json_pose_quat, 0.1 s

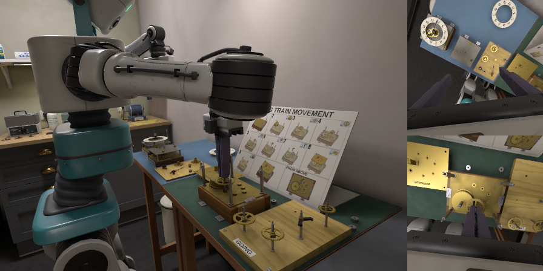R 348 -236 107, 0 0 -100, 0 -100 0, 3. L 353 239 317, 0 0 -100, 61 -79 0, 128. Base. Camera 1 -772 357, 46 86 -21, 87 -49 -7
{"right": {"position": [0.348, -0.236, 0.107], "rotation": [0.002, -1.000, 0.000, 0.000], "gripper": 0.003}, "left": {"position": [0.353, 0.239, 0.317], "rotation": [0.001, -0.947, -0.320, -0.002], "gripper": 0.128}, "base": [0.000, 0.000, 0.000]}

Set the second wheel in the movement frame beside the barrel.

{"right": {"position": [0.348, -0.236, 0.108], "gripper": 0.018}}
